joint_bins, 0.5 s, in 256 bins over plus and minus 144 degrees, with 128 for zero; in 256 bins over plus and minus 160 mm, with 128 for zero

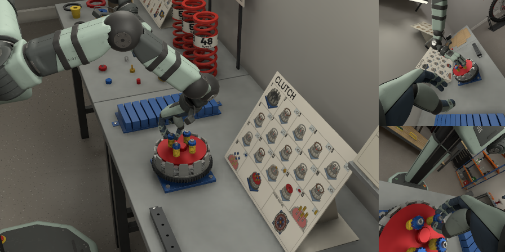R joints 116 14 -4 75 -44 -65 -110, 473 -219 119, 0 -1 -100, -67 74 0, 14, tips 13 27 104, 20 54 105, 4 55 105, -9 35 48. L joints 139 28 30 117 -6 -11 -54, 457 30 253, -5 -26 -97, -51 84 -20, 29, tips 13 -18 105, 20 -60 105, 5 -60 106, -8 -34 55. Torso joints 699. Base. Camera 95 -1469 1054, 27 78 -57, 94 -33 -1

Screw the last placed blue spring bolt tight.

141 137 127 154 143 168 153 1 128 128 128 128 128 128 128 128 128 128 129 127 128 128 128 128 128 128 128 92 128 128 128 128 128 128 128 128 128 128 128 128 128 128 128 128
